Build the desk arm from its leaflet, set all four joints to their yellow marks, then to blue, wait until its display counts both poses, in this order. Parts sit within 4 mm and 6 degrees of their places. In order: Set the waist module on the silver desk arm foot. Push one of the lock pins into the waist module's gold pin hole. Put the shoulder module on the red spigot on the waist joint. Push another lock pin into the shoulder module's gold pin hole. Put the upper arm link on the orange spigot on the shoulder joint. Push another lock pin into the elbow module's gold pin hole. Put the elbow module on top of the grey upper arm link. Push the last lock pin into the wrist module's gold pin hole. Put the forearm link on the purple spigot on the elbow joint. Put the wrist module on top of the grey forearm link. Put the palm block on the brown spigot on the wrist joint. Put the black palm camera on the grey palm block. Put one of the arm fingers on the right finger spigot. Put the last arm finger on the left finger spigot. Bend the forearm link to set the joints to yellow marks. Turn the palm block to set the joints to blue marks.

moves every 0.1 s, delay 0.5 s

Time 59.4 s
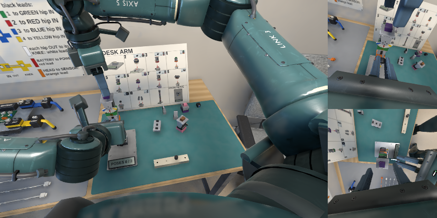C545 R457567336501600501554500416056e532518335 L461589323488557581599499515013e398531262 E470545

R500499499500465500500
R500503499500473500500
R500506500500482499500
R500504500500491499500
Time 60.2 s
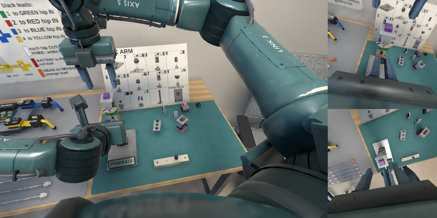C545 R458566335500600501599500514056e532522336 L461589323488557581599499515013e398531262 E470545

R500523503
R500527503e502509502
R499524501
R500520500
R500516500
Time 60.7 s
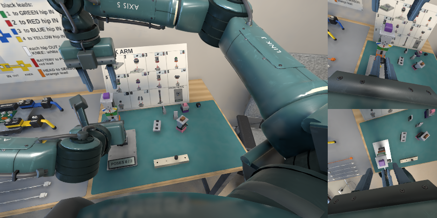C545 R458567335501600501598499519056e531522336 L461589323488557581599499515013e398531262 E470545

R500517500
R500520500
R500523500
R500523500
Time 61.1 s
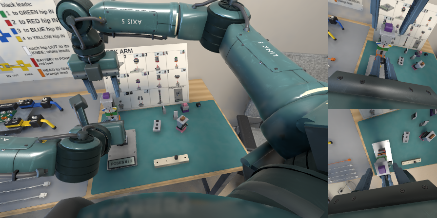C545 R457577336500600500598500519056e532526337 L461589323488557581599499515013e398531262 E470545

R500514500
R500504500
hold
R500500500500500500460
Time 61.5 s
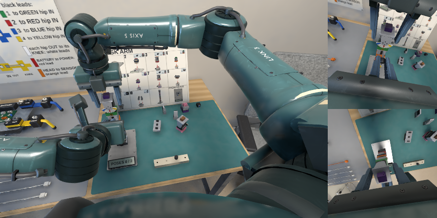C545 R457585336500600500598500519056e533530338 L461589323488557581599499515013e398531262 E470545

R500500500500500500460
R500500500500500500460
R500500500500500500460
hold
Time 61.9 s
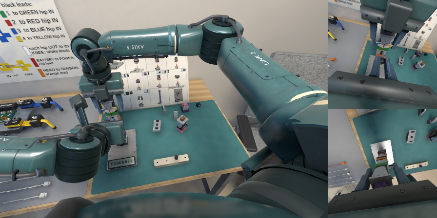C545 R457591336500600500598501519056e533533338 L461589323488557581599499515013e398531262 E470545

hold
hold
hold
R500501500
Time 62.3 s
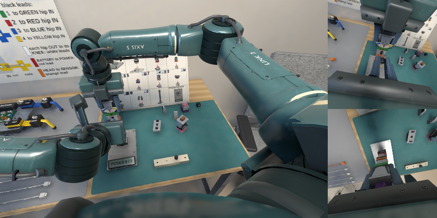C545 R457591336500600500598501519036e533533338 L461589323488557581599499515013e398531262 E470545

R500503500
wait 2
R500505500
R500506500
R500507500497500499500
R500507501494500499500
R500507500492500499500
R500507499492500499500
R500508498494500499500
hold
R501507497500500500500
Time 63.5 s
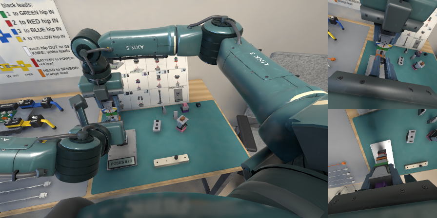C545 R457591336500600498598500519036e532534338 L461589323488557581599499515013e398531263 E470545

R501506497504500501500
R501505498505500501500
R500504500504500500500
R500503501502500500500
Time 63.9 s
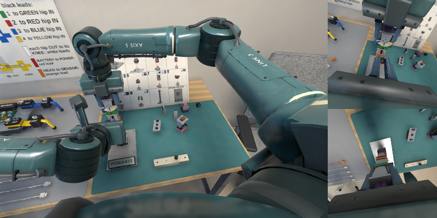C545 R457591337501600492598501518036e531535338 L461589323488557581599499515013e398531263 E470545

hold
hold
R500503500 L499505502
L498509504
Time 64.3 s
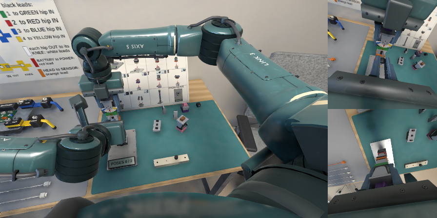C545 R457591336500600498598501518036e532534338 L461589323488557581599499515013e398531263 E470545

L498508506
L498505506
L499503506
L499501507
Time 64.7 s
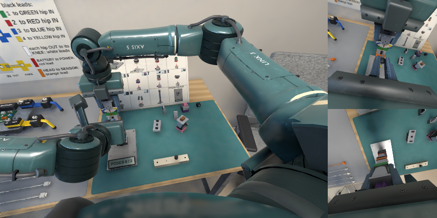C545 R457591336499600499598501518036e533533338 L461588323488557581599499515013e398531262 E470545

L499500508
L498500508
L499500505
hold
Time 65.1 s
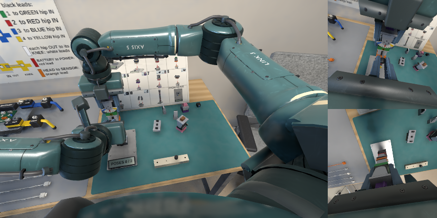C545 R457591336499600499598501518036e533533338 L460591325488557581599499515013e398533263 E470545

L500500501
hold
hold
hold
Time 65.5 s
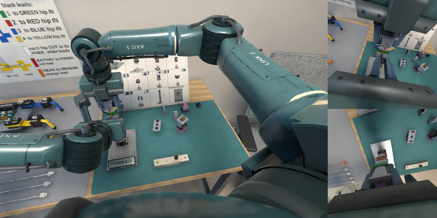C545 R457591336499600499598501518036e533533338 L459592328488557581599499515013e399533263 E470545

L499500503
L499500506e501497501
Le501497501
L500500503500499500510
L500500502500500500508
L500501501500500500500
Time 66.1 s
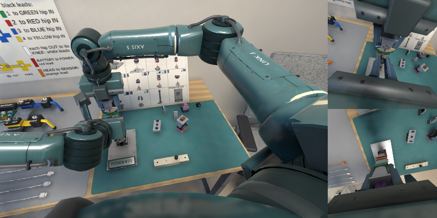C545 R457591336499600499598501518036e533533338 L459592329488557581599499515013e399533263 E470545

hold
L500500498
L501500489
L501500481
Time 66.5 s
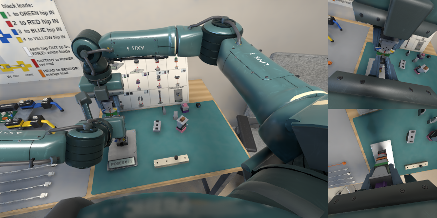C545 R457592336499600500598501518036e533534338 L459592330488558581599499516019e399533263 E470545

L495503484
L488505493e492500492
L490504502e495497495
L495502508
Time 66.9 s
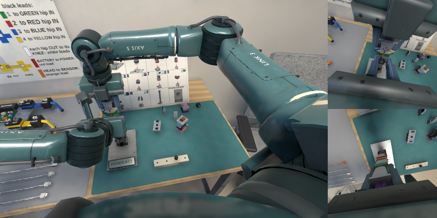C545 R457592336499600500598501518036e532534338 L459592330488558581599499516021e399533263 E470545

L498501510
L498500510
L498499511
L497499513
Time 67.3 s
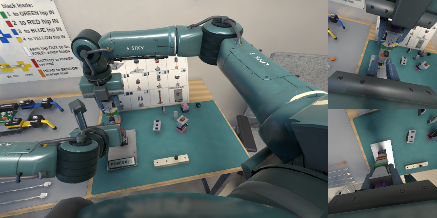C545 R457591336499600500598501518036e532534338 L457593324488558581599499516021e396534261 E470545

hold
L498500505
L500499496
L501499488
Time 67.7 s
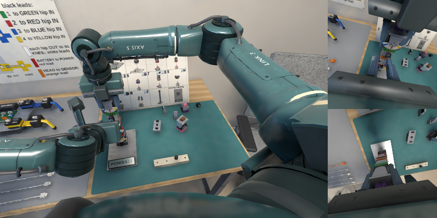C545 R457591337499600500598501518036e533534338 L456594327488558580599499515021e396533261 E470545

L502500489
hold
L500501500
L500501500
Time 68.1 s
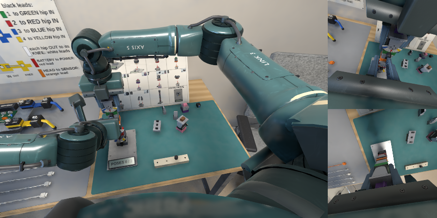C545 R457591337499600500598501518036e533534338 L455594329488558580599499515021e396533261 E470545

hold
hold
R500500500
hold
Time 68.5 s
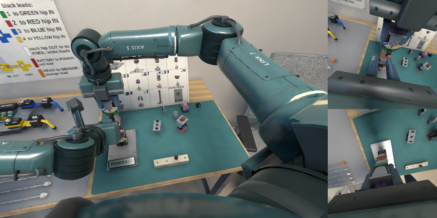C545 R457591336499600500598501518036e532534338 L456593325488558581599499516021e396534260 E470545

hold
hold
R500500500500500500514
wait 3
R500495500 L501501495498499500500
R500483500 L505503483492494498500
R500470499 L514505474484488496503
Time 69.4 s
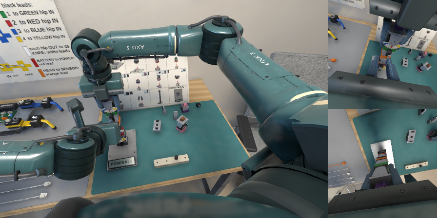C545 R457591336499600499598501518039e533534338 L456593325488558581599499516021e396534260 E470545

R500460499e500492499 L528511472475482493500e530502525
R503455501500502500500e501478497 L541515476469478489500e541509531
R509455506500509500500 L549517484468477486500e544520528
R519463512500515500504 L552517491469477483500e542528522
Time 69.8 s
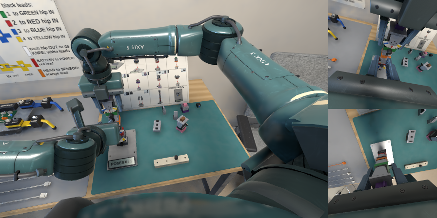C545 R457591336500600499598501518050e533533338 L456594324487559580599500516021e396534260 E470545

R533484522499519500500 L554518497471477480500e539531516
R545505531499522500500 L554520502473477477500e535534510
R548520533500523500500 L553521506475477474500e529536504
R546529531500523500500 L551523508478477472500
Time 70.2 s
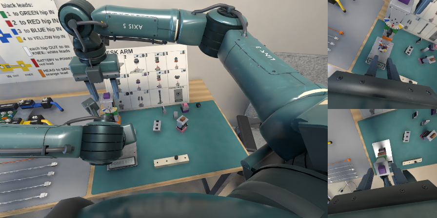C545 R458572336499600500599501516050e534523337 L470599313479587545589499545024e412539272 E470545

R545535530500523499500 L547528510481476471500
R545537530500523500500 L539530510484478472500
R543538529500523500500 L524529507490483478500
R542539528500523500500 L511524504495489485500
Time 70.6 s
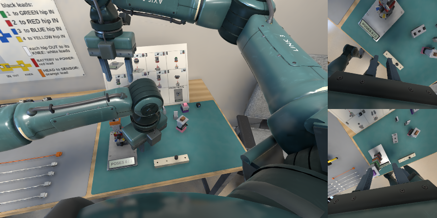C545 R471566345499600499599501490054e545522338 L490606312497600504571500570024e425549277 E470545

R541540528500523500500 L503513502499495493500
R541543527500524500500
R539544526500523500500 L500501501
R538544526500523499500
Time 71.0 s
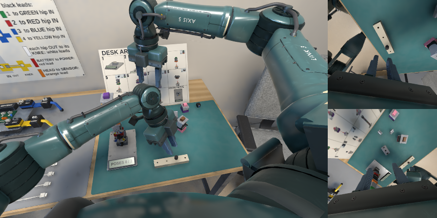C545 R491581359499600500590501456054e563530338 L511617316541589480543501591024e434567275 E470545

R537545525501523499500e507512497 L499500500500500500500
R532544521501521500500
R521538514501516501500
R512528508501510500500
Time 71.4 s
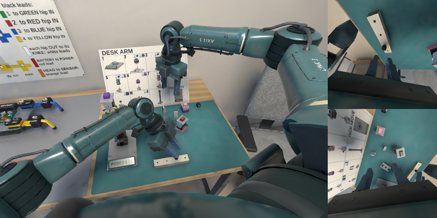C545 R509599371499600499568500427054e575538335 L514623317554582481533500594024e434574271 E470545

R504513504
R500503501500501500500
hold
hold
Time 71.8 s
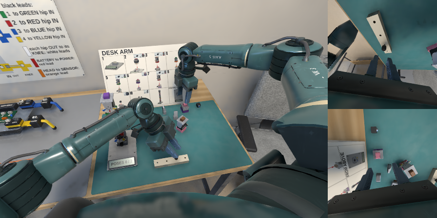C545 R524618382500600499540499408054e578544333 L514623317554582481533500594024e434574271 E470545

R499508503501502500500 L500511500
R499517506501505500500 L500522500
R500523505 L501524500
R500522502 L500520500
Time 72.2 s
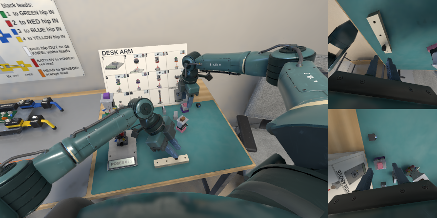C545 R527626384500600500531500405054e578547333 L514623317554582481533500594024e434574271 E470545

R500514500 L500511500
R500505500
L500500500
R500500500500500499460 L500500500500500500476
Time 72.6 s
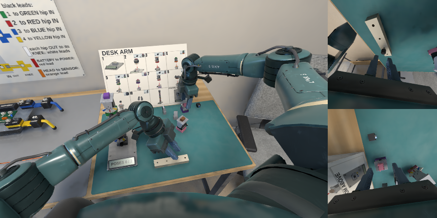C545 R527629385500600500527500404054e576549334 L514628317554582481533500594024e435576270 E470545

R500500500500500499460
R500500500500500500460
R500500500500500500462
hold
